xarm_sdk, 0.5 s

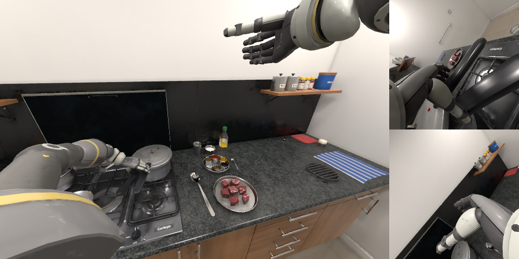R 430 131 722, 12 99 -7, 99 -12 -7, 81, tips 13 -10 103, 18 89 104, 3 90 105, -11 90 102, -24 88 86. L 427 583 157, 28 -11 -95, -42 88 -22, 81, tips 12 12 103, 18 -104 94, 3 -94 103, -11 -92 101, -23 -76 91. Camera 118 48 664, 78 47 -41, 52 -86 0
right.set_servo_cartesian([430.3, 130.6, 721.6, -135.1, -84.2, 38.1])
right.set_gripper_position(850)
right.move_thumb(12.5, -10.4, 103.3)
right.move_index(17.8, 89.0, 104.3)
right.move_middle(3.3, 89.6, 105.3)
right.move_ring(-10.6, 89.9, 102.2)
right.move_little(-23.7, 87.8, 85.8)
left.set_servo_cartesian([427.1, 583.3, 157.5, -166.7, 11.7, -151.9])
left.set_gripper_position(850)
left.move_thumb(12.1, 12.0, 102.7)
left.move_index(17.9, -104.2, 94.4)
left.move_middle(3.3, -93.9, 103.3)
left.move_ring(-10.5, -92.0, 101.4)
left.move_little(-22.8, -75.7, 91.4)

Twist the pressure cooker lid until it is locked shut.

right.set_servo_cartesian([430.4, 130.5, 721.6, -135.0, -84.2, 38.1])
left.set_servo_cartesian([427.3, 583.1, 157.3, -166.7, 11.7, -151.9])
left.set_gripper_position(569)
left.move_thumb(13.2, -20.7, 106.9)
left.move_index(16.8, -90.4, 100.1)
left.move_middle(3.3, -83.8, 105.3)
left.move_ring(-10.6, -92.7, 100.7)
left.move_little(-23.8, -91.7, 83.4)
